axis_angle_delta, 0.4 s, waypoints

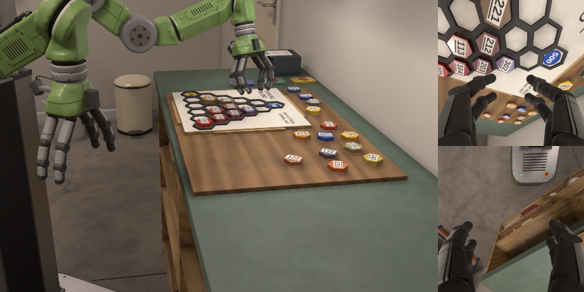R 387 -240 149, 0 0 -100, 0 100 0, 126, tips 18 -74 147, 18 74 147, -18 74 147, -18 -74 147. L 466 451 102, 29 -18 -94, 52 85 0, 51, tips 18 34 147, 18 -34 147, -18 -34 147, -18 34 147. Base. Camera 972 -921 554, -38 84 -40, 91 42 2

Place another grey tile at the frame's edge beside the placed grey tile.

right position: 0.7 0.4 -0.2; rotation: -0.47 0.88 0.01 0.5
left position: 0.7 0.3 -0.5; rotation: -0.77 0.62 -0.18 0.3; gripper: 5.1; thumb: 0.0 -0.1 0.0; index: 0.0 0.0 0.0; middle: 0.0 0.0 0.0; ring: 0.0 0.0 0.0
base: 6.7 3.2 -10.1
